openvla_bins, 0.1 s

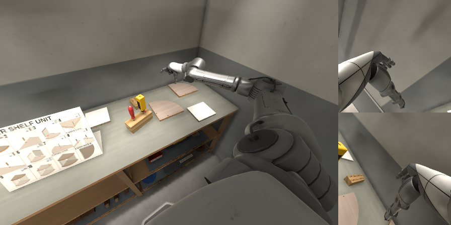R -7 -248 814, -34 31 89, -78 -62 -8, 73, tips 9 -10 133, 17 112 134, 7 47 80, -11 44 71. L -736 -19 187, -65 17 74, 39 91 13, 104, tips 9 10 133, 25 -112 135, 7 -113 135, -11 -113 131. Base. Head -33 45. Camera 676, 0 -70 -71

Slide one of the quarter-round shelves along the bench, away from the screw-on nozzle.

122 130 137 130 131 114 180 128 128 128 128 128 128 128 128 128 128 128 128 128 128 128 128 128 128 255 128 128 128 128 128 128 128 128 128 128 128 128 128 128 128 128 128
